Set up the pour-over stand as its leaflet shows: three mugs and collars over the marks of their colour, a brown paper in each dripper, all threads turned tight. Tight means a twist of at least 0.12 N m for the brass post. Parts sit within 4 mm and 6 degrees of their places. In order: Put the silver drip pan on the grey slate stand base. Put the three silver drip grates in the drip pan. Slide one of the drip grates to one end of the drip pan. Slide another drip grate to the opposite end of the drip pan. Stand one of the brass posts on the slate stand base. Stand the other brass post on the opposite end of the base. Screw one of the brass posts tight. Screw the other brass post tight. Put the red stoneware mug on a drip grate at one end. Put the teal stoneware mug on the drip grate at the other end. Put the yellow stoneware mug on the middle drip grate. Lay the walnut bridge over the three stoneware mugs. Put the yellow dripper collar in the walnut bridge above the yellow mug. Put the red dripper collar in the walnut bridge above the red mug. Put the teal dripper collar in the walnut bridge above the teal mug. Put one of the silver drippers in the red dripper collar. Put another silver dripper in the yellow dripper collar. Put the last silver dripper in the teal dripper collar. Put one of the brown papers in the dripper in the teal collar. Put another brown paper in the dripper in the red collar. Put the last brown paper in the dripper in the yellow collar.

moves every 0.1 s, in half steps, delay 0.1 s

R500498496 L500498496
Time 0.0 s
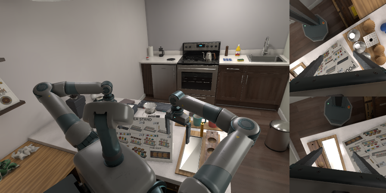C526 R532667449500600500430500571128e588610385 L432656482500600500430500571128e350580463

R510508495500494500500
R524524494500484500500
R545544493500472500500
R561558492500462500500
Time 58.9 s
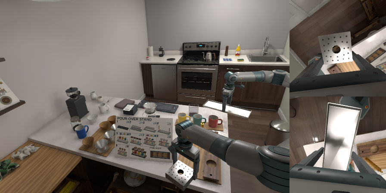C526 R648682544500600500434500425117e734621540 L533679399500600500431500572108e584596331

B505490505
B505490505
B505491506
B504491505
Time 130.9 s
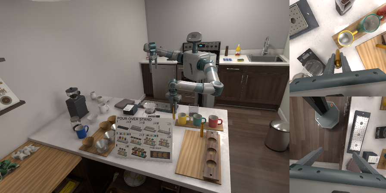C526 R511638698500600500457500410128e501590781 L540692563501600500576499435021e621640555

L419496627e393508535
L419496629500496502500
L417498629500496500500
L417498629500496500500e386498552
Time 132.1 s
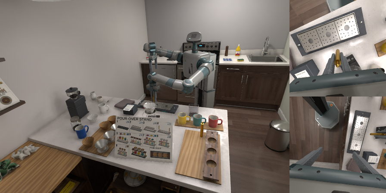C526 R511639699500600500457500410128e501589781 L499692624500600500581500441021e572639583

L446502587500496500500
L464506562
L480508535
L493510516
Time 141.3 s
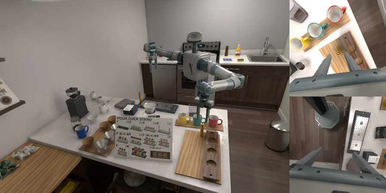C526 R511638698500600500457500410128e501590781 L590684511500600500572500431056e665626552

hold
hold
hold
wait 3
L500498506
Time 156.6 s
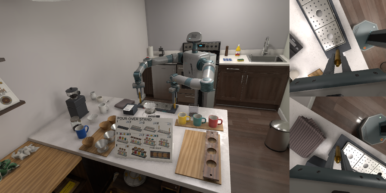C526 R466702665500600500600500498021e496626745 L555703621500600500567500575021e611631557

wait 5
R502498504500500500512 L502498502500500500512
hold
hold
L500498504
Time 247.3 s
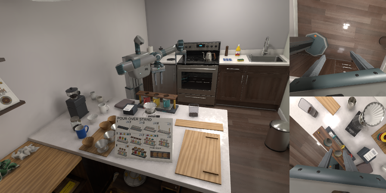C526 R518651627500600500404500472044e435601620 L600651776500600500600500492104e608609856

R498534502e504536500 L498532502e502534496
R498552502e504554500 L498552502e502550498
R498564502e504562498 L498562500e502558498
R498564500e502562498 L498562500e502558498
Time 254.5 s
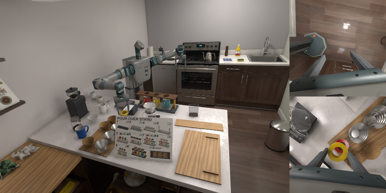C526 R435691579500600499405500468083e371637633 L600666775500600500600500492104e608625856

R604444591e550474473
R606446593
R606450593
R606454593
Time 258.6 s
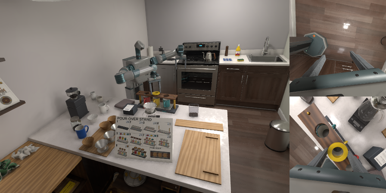C526 R510683643503599489405500468083e430623618 L601666776500600500600500492104e608625856

R498512498520500505500
R498510498512500503500
R498506500
hold
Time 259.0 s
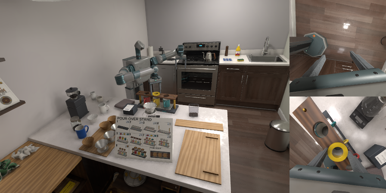C526 R510685643500600500405500468083e429626618 L601666776500600500600500492104e608625856

hold
R496500502
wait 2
R498500500500500500515
hold
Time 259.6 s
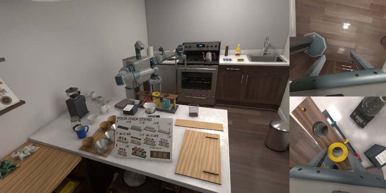C526 R510685643500600500405500468091e429626618 L601666776500600500600500492104e608625856

R498500500
hold
R494484500
R490456495502500500500
R469442478504500500500
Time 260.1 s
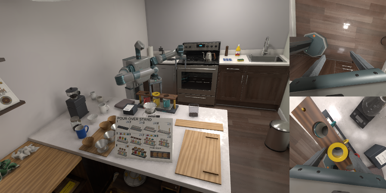C526 R510684643500600500405500468098e429625618 L601666776500600500600500492104e608625856

R439452452506500502500
R411474428510500503500e408504504
R392492412512500505500e391514507
R384502408514500505503
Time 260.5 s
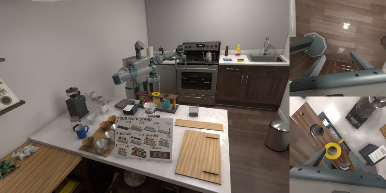C526 R499678634499600505405500467098e417624619 L601666776500600500600500492104e608625856

R384506408512500505500
R386508408512500505500
R386512410512500505500
R386518410512500505500
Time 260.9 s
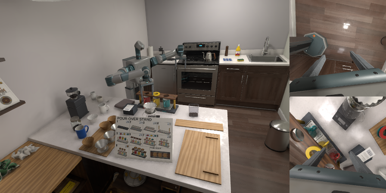C526 R482679619497599512405501467101e401629621 L600666776500600500600500492104e608625856

R386524410512500505500
R388530410512500505500e443522516
R390536410512500505500e453516515
R390542412512500507503
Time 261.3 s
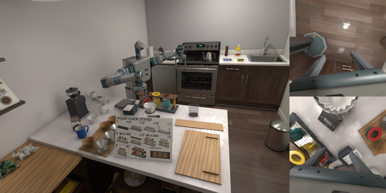C526 R464684605494598519405501467101e390633624 L600666775500600500600500492104e608625856

R392548414510500507500
R394550415510500505500
R396554415510500505500
R395556417510500505500
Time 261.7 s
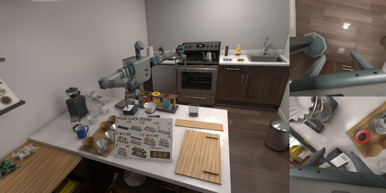C526 R449690593492597525405501467104e386636625 L600666775500600500600500492104e608625856

R395556417510500505500
R405552425508500505500
R422544437506500504500
R443532454504500504500
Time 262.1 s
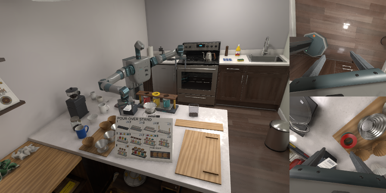C526 R433699580491595531405501468104e386639625 L600666775500600500600500492104e608625856

R464520471
R479510485
R489504491
hold
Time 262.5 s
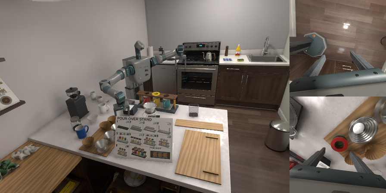C526 R427703575489594533405501468104e388640624 L600666775500600500600500492104e608625856

hold
hold
hold
hold
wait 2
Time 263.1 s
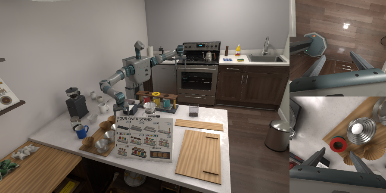C526 R427703574489594532405500468104e388640624 L600666775500600500600500492104e608625856

hold
R500498504
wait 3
R500520502
R502542502
R500554502
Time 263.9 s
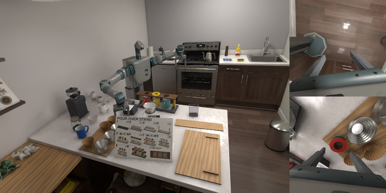C526 R427706574489594532405500468104e388641624 L600666775500600500600500492104e608625856

R500550502e508512495
R500534502e508504495
R500522504
hold
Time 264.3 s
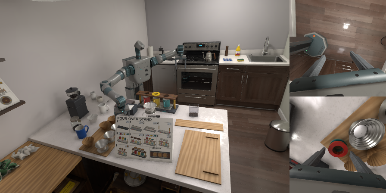C526 R427713574489594532405500468104e389642624 L600666775500600500600500492104e608625856

hold
R498500502500500500500
hold
R500498502500500500460
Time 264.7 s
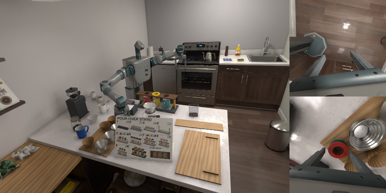C526 R427713574489594532405500468101e389642624 L600666775500600500600500492104e608625856

R500498502500500500460
R500498502500500500460
R500498502500500500490
R500480502500500500490
R500448502500500500490
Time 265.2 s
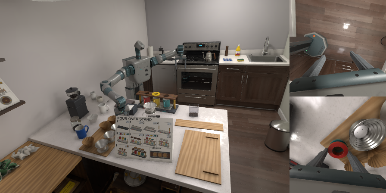C526 R427713574489594533405500468083e389642624 L600666775500600500600500492104e608625856

R507414513
R518392531
R536390559
R554402584
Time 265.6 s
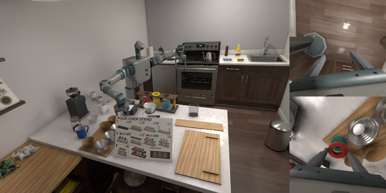C526 R430699577489594532405500468083e387638625 L600666775500600500600500492104e608625856

R567418603
R575428611
R578434616
R580436618e504480500
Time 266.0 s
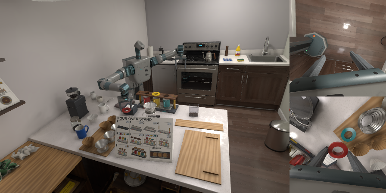C526 R439689591489594531405499468083e384635626 L600666775500600500600500492104e608625856

R582442620
R584446622
R584454624
R586460626
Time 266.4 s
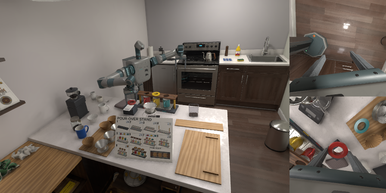C526 R454679612488594531405499468083e386632626 L600666775500600500600500492104e608625856

R586468626
R588474628e551476483
R586482628
R587488630
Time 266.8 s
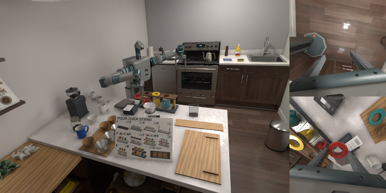C526 R466675628488594532405499467083e393629623 L600666775500600500600500492104e608625856

R586492628
R586494626
R573502609
R555512582
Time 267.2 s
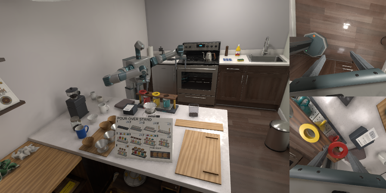C526 R479674648488594531405499467083e405626620 L600666776500600500600500492104e608625856

R533520552
R516520527
R505514512
R500508504
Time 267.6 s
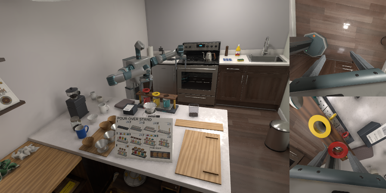C526 R485677656489594532405500468083e410627619 L600666776500600500600500492104e608625856

hold
hold
hold
hold
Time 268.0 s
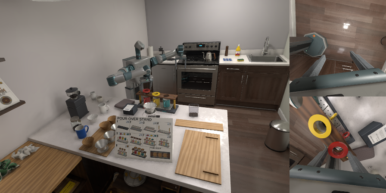C526 R485677656489594533405500468083e410627619 L600666776500600500600500492104e608625856

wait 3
R498498500
hold
hold
R496510502484500495500
R496518502473500490500e490486503
R496522504473500490500
R496520504
